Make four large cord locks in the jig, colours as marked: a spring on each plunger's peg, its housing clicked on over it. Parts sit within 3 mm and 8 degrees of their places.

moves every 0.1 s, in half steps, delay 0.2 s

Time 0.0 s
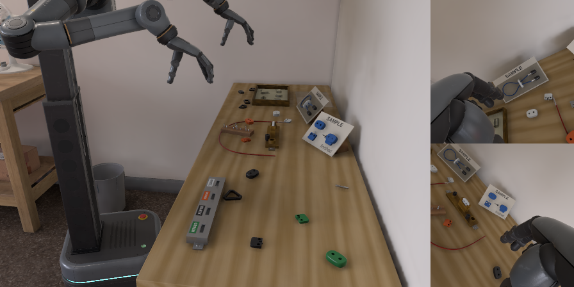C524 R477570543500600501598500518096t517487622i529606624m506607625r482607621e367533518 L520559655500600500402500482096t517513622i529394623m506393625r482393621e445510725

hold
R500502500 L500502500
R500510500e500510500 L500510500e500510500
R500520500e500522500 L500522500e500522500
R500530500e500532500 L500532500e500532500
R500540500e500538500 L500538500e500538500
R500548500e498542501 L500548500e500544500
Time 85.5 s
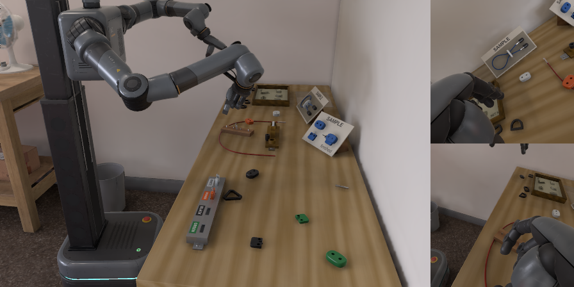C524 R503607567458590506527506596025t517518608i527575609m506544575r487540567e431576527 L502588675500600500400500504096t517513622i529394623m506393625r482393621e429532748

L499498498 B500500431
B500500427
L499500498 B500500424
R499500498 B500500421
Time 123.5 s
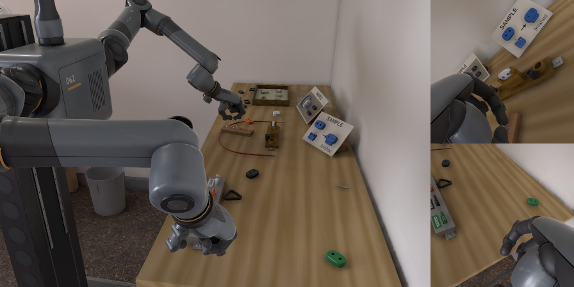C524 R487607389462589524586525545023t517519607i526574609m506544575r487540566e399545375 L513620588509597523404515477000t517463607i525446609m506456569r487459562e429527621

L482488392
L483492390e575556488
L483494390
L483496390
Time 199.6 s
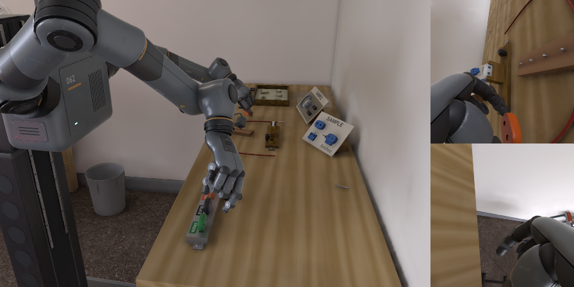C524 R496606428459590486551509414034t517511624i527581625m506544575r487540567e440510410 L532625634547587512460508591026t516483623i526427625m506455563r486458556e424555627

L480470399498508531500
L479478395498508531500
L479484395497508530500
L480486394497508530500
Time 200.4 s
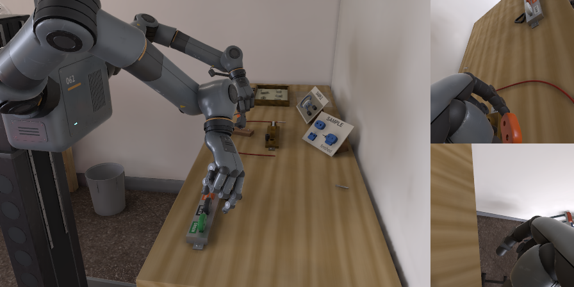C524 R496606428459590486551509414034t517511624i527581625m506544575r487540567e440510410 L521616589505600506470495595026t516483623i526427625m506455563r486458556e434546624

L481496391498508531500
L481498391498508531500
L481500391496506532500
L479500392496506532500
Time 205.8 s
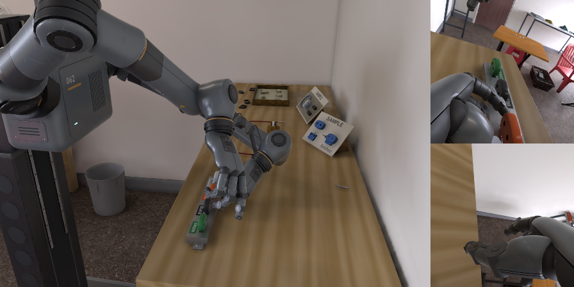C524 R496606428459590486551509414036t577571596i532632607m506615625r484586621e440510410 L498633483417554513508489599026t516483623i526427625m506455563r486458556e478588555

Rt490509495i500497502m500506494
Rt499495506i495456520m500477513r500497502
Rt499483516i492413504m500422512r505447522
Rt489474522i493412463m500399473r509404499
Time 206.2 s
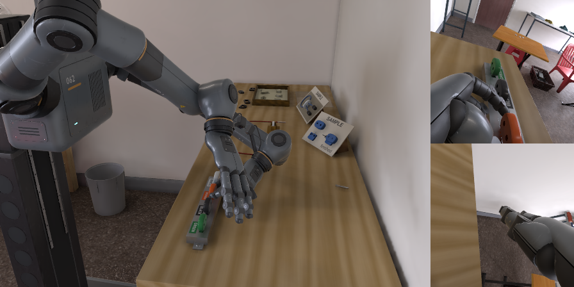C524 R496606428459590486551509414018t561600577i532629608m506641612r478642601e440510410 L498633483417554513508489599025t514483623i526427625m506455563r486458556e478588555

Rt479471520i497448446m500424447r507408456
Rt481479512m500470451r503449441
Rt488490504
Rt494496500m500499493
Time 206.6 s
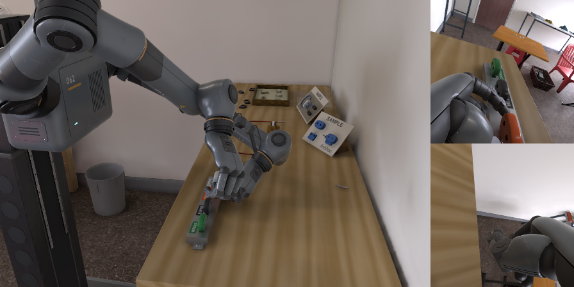C524 R496606428459590486551509414000t544570600i525542568m506540575r487538575e440510410 L498633483417554513508489599025t514483623i526427625m506455563r486458556e478588555

Rt498497501m500500494r500501494 Lt504486498
Rt498498500i500500499 Lt502493499i500507499
Rt499499501m500501497 Lt499500500i500501500
Rt498499501 Lt499501500i500499500
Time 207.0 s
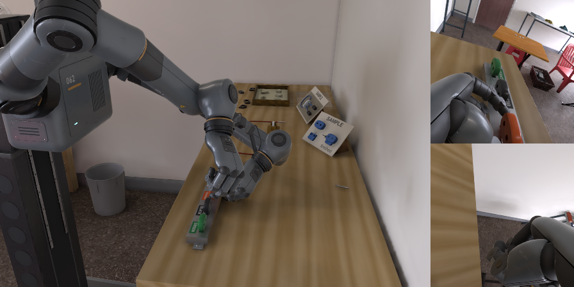C524 R496606428459590486551509414000t539565601i525542565m506540565r487538560e440510410 L498633483417554513508489599026t515483623i526427625m506455563r486458556e478588555

Rt498500500 Lt499501500i500498500
Lt500502500i500498500
Lt500503500i500497500
hold
Rt499500500 Lt501500500i500498500m500501504r500501504
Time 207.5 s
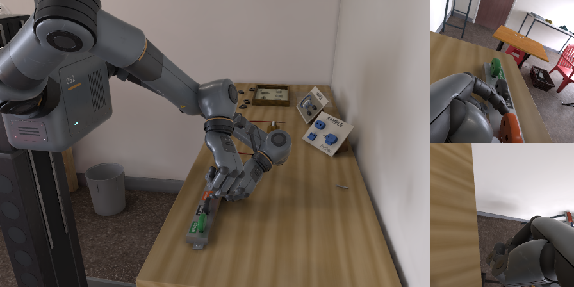C524 R496606428459590486551509414000t538564602i525542565m506540565r487538560e440510410 L498633483417554513508489599031t514487623i526424625m506455563r486458556e478588555

R504502499502498499500 L502494499t502502500i500496500m500500506r500502506
R514504495502494496500 L506486498t502502500i500496500m500500506r500502507
R527510493504490492500 L514474500502500499500t502502500m500500506r500501506
R540518491509484489500 L526464501504498495500m500500505r500500504
R547522491513478483500 L542456507507496490500i500499500m500501504
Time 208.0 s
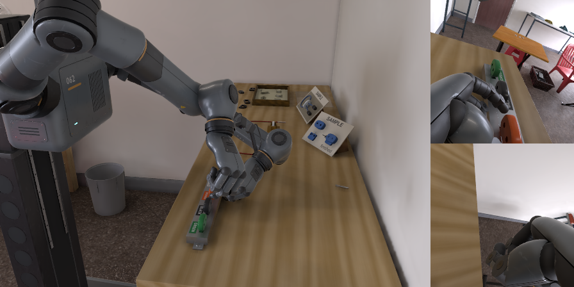C524 R498607427462591486554509416000t538564602i525542565m506540565r487538560e440511410 L499631482417554513508489599035t516489623i527420625m506456570r487460563e478586555

R546524492513474481500e491512477 L558452515511494485500r500500501
R538528498512472479500 L570452522515492480500m500500501r500500501
R528528505514472478500e481528460 L577456526517490476500
R517528510514472478500e473536448 L579460527517488473500
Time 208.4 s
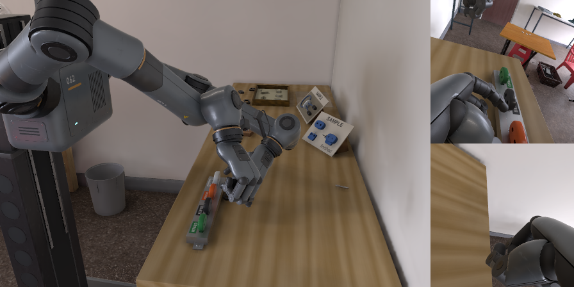C524 R508612426475596488568509427000t538564602i525542565m506540565r487538560e439514405 L509621485421560513503482598035t517489623i527419625m506457574r487460566e482577554

R505528514514472478500 L573464527517488473500
R489528523514472478500e466532453 L558470523515492480500
R476528532515470480500e460544447 L540478515510494486500
R465526537515470480500 L523488508506498491500
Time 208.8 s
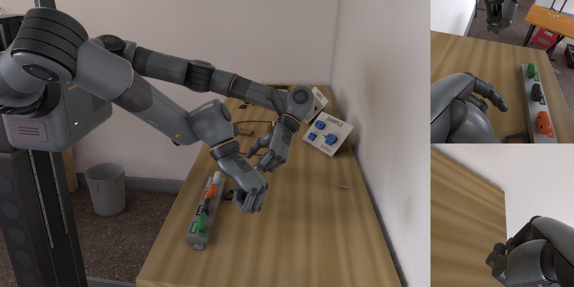C524 R512619429492600495583504444000t538564602i525542565m506540565r487538560e433522395 L526613490433572516490470595036t517489623i527419625m506456575r487460567e486566552

R454524543515472480500 L510496503
R443524551515472480500
R434526555515474480500i500501499
R431528554513476481500e467538472
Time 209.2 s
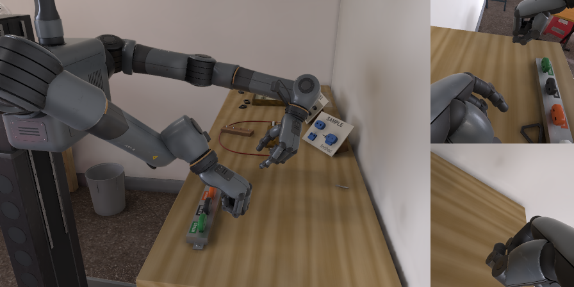C524 R504624438507600505593496464000t538564602i525542565m506540565r487538560e424531386 L530611492436575517487467593036t517489623i527419625m506456575r487460567e486564551

R433528550511478485500e476536480
R446526541509482489500
R462522530507488493500
R477514516504492495500
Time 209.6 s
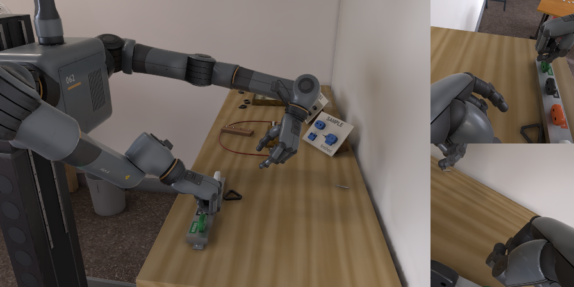C524 R489630450517597517597486480000t538564602i525543564m506540565r487538560e418539381 L530611492436575518487467593036t517489623i527419625m506456575r487460567e486564551

hold
R498500501i500499500
hold
hold
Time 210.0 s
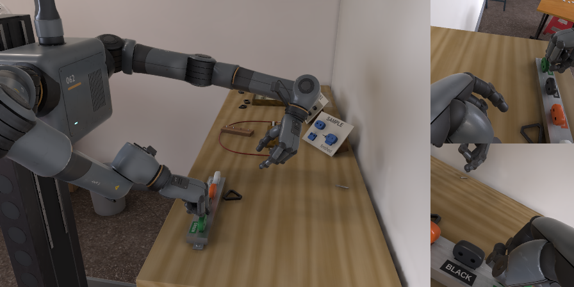C524 R485632453519596520597484484000t538564602i525543564m506540565r487538560e417542380 L530611492436575517487467593036t517489623i527419625m506456575r487460567e486564551

R501512502
R501522502500500503500
R500522500
R500516500500500500500
R499516498
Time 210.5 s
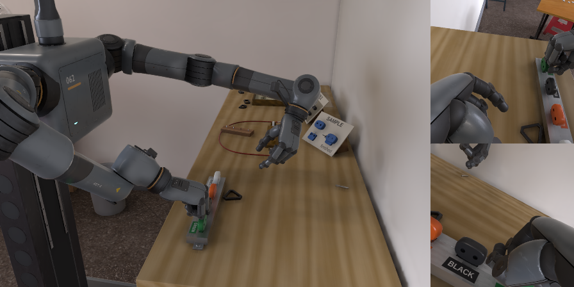C524 R485635454518596520598485484000t538563602i525543564m506540565r487538560e419544381 L530611492436575517487467593036t517489623i527419625m506456575r487460567e486564551

R496522498
R496528498
R496532498
hold
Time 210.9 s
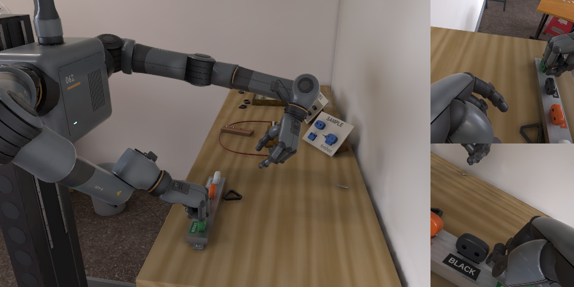C524 R485636454520596518597482484000t538563602i525543564m506541564r487538560e420545381 L530611492436575517487467593036t517489623i527419625m506456575r487460567e486564551

hold
hold
R498520497m500499500r500500499e504500502
R499510498
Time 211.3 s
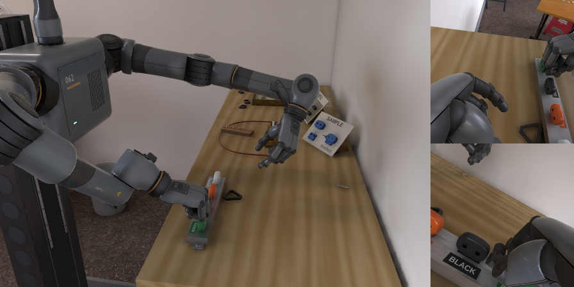C524 R485637454521596517597481485000t538563602i525543564m506541564r487538560e420545381 L530611492436575517487467593036t517489623i527419625m506456575r487460567e486564551

R502500499
R502490499
R502484499m500500501
R500480507
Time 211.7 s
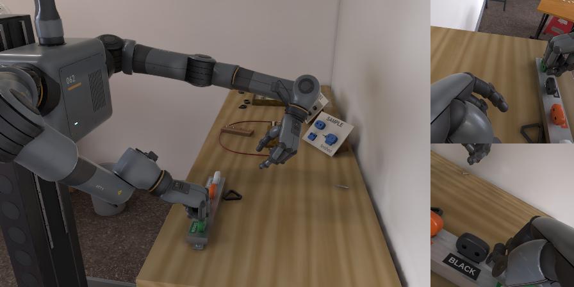C524 R486636453519596519597484484000t538563602i525543564m506540564r487538559e419543381 L530612492436575518487467593036t517489623i527419625m506456575r487460567e486565551

R504488537m500501500r500500501
R512496568e566512534
R515502583e581516545
R514502581e575516547
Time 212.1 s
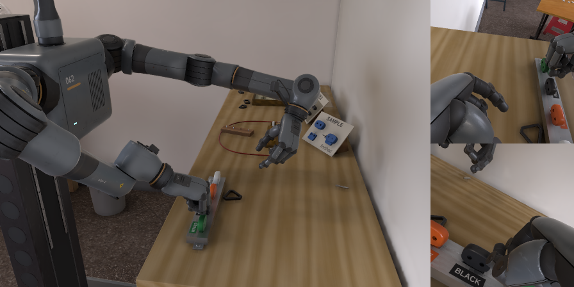C524 R487633461519596520597485484000t538563602i525543564m506540565r487538559e426544384 L530611492436575518487467593036t517489623i527419625m506456575r487460567e486564551

R506508550
R500514517
R499516498
R499516498
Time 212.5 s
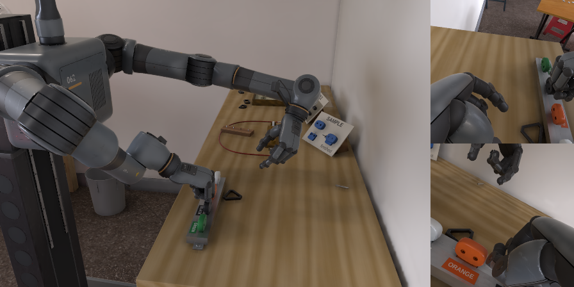C524 R489635472519596519597484484000t538563602i525543564m506541564r487538560e436547391 L530611492436575517487467593036t517489623i527419625m506456575r487460567e486564551

R497516500
R496520498
R496526498
R494532499m500499500
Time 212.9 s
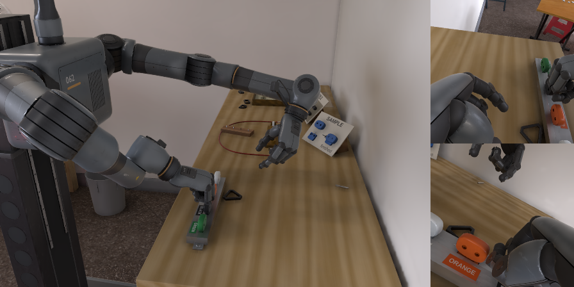C524 R489636472520596519597483484000t538563602i525543564m506541564r487538560e437549391 L530611492436575517487467593036t517489623i527419625m506456575r487460567e486564551

Rr500500499
hold
hold
R496520498
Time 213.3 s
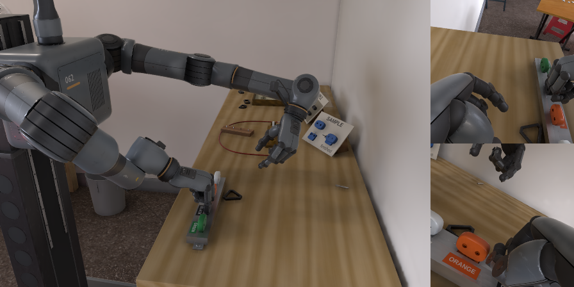C524 R489637472521596518597482484000t538563602i525543564m506540564r487538559e437549391 L530611492436575517487467593036t517489623i527419625m506456575r487460567e486564551

R499510498e499496498
R502500499e498490497
R500490500e496488498
R500482500m500500501
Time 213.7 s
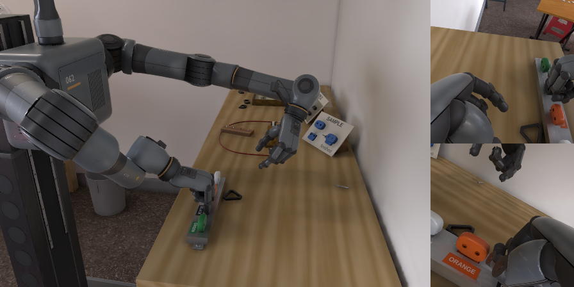C524 R489637472519596518597484484000t538563602i525543564m506540564r487538559e437548391 L530612492436575517487467593036t517489623i527419625m506456575r487460567e486565551

R500480507
R504488537
R512498568r500500501e552516549
R515502583m500500499e561520562
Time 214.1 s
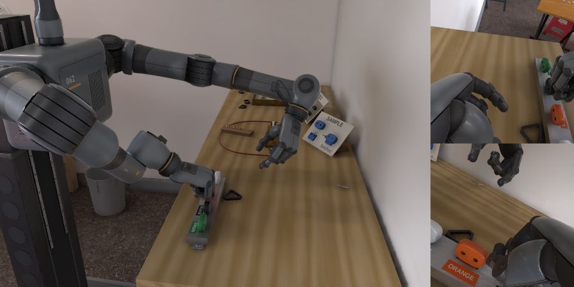C524 R489633475519596519597484484000t538563602i525543564m506540565r487538559e438547393 L530611492436575518487467593036t517489623i527419625m506456575r487460567e486564551

R514502581e556520561
R506508550e535516542
R500514514
R499516498
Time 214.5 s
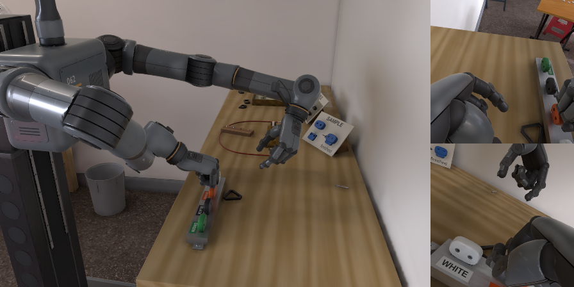C524 R492634490518596519597484484000t538563602i525543564m506540564r487538560e449551405 L530611492436575517487467593036t517489623i527419625m506456575r487460567e486564551

R498516497
R497516500
R497522500
R496526498
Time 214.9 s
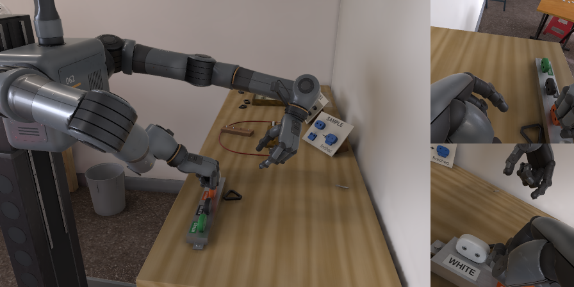C524 R492636490520596519597483484000t538563602i525543564m506540564r487538560e450553405 L530611492436575518487467593036t517489623i527419625m506456575r487460567e486564551

R496530498m500501501r500500499
R496530498
L504502499
Rm500500501
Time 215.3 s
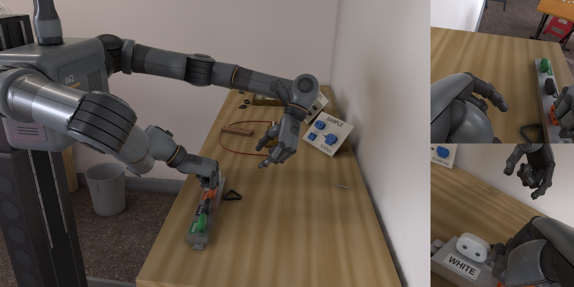C524 R492637490521596518597481485000t538563602i525543564m506541564r487538560e450553405 L530611492436575517487467593036t517489623i527419625m506456575r487460567e486564551

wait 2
R499520498
R499510498r500499499e499498498
R502500499m500500502e499494498
R502490499e498490494
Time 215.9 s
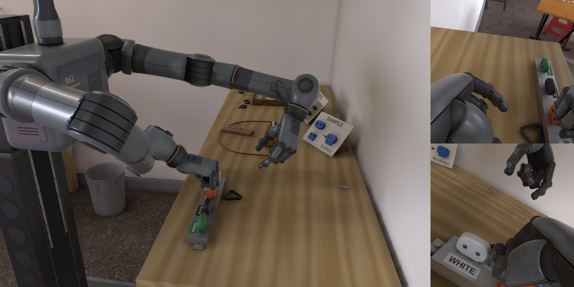C524 R492637490520596518597482485000t538563602i525543564m506541564r487538560e450553406 L530611492436575517487467593036t517489623i527419625m506456575r487460567e486565551

R502482499e497490492
R500480507m500500499e502490499
R504488537r500501501e520502528
R510498569e536512558
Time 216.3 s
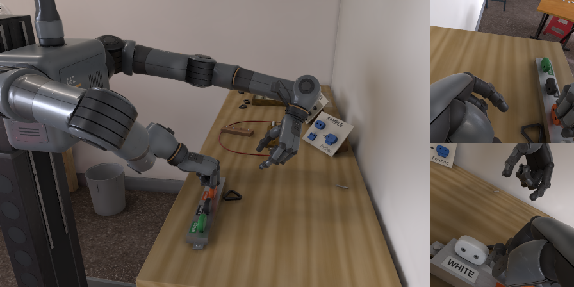C524 R492634490519596519597484484000t538563602i525543564m506541566r487537559e450550405 L530611492436575517487467593036t517489623i527419625m506456575r487460567e486564551

R516500584e541520574
R514502581e532518566
R505508548e519514543
R500514514
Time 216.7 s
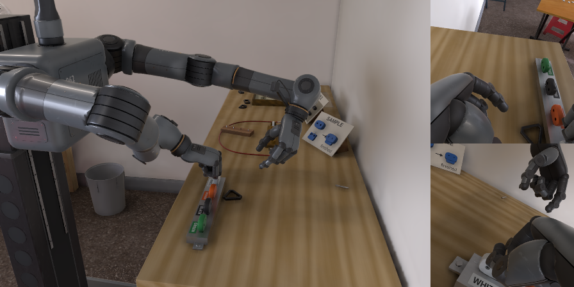C524 R495633505519596519597484484000t538563602i525543564m506540565r487538560e457554419 L530611492436575517487467593036t517489623i527419625m506456575r487460567e486564551

R499516498
R499516498
R499516498
R497522500
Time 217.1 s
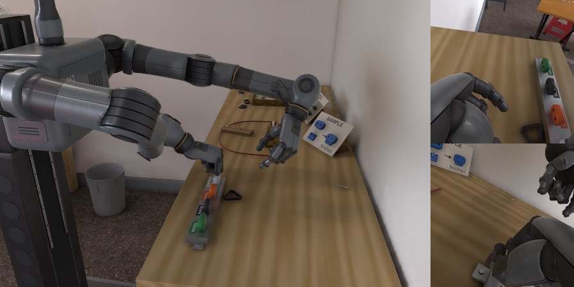C524 R495636509519596519597484484000t538563602i525543564m506540565r487538560e458556421 L530611492436575518487467593036t517489623i527419625m506456575r487460567e486564551

R494526499
R494530499r500499499
hold
hold
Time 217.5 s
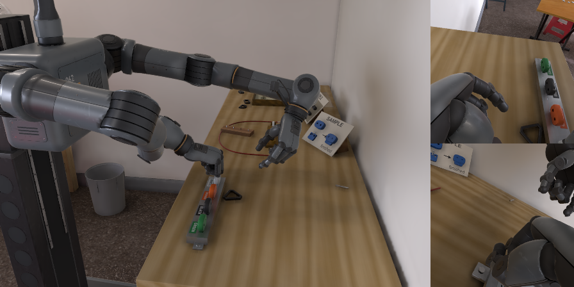C524 R495637509521596518597482484000t538563602i525543564m506541565r487538560e458557422 L530611492436575517487467593036t517489623i527419625m506456575r487460567e486564550

Rm500499500
hold
R496520498
R497510500
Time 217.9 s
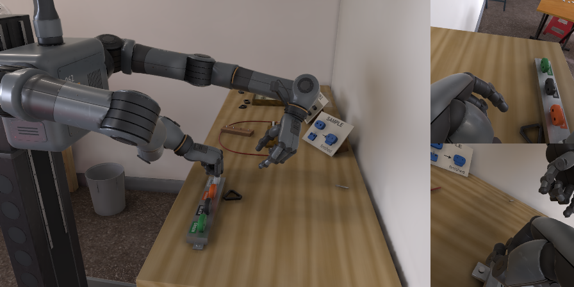C524 R495637509521596517597481485000t538563602i525543564m506540564r487537559e458557422 L530611492436575517487467593036t517489623i527419625m506456575r487460567e486564550

R500500500e498496494
R500490500r500501500e499488496
R500482500e499484496
R500478500
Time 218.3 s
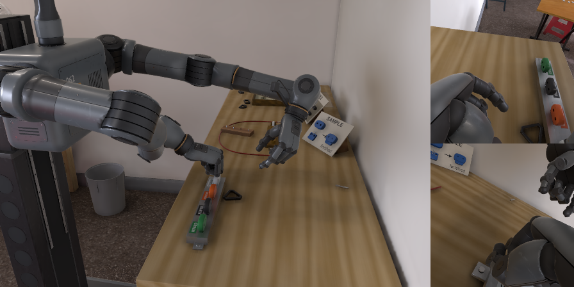C524 R495636509519596518597484484000t538563602i525543564m506540564r487537559e458556421 L530612492436575517487467593036t517489623i527419625m506456575r487460567e486565551

R500476497m500501500
R501470492
R508450480
R513432466e481450460
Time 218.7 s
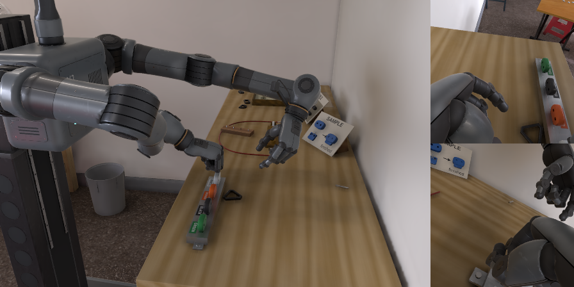C524 R495631508519596519597484484000t538563602i525543564m506540564r487538559e458552419 L530611492436575517487467593036t517489623i527419625m506456575r487460567e486564551

R513424456e473438453
R515426452e467444450
R512442462e470458458
R509460474e477472472
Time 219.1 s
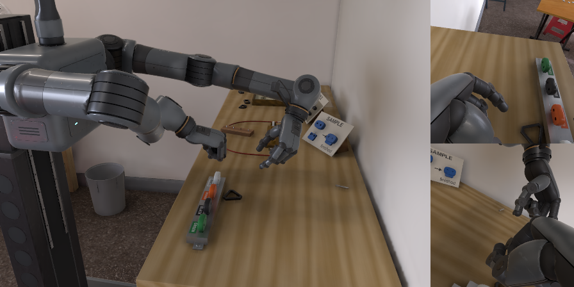C524 R498617500519596519597484484000t538563602i525543564m506541564r487538559e452541409 L530611492436575517487467593036t517489623i527419625m506456575r487460567e486564550

R505480487e489484488
hold
R500500500
hold
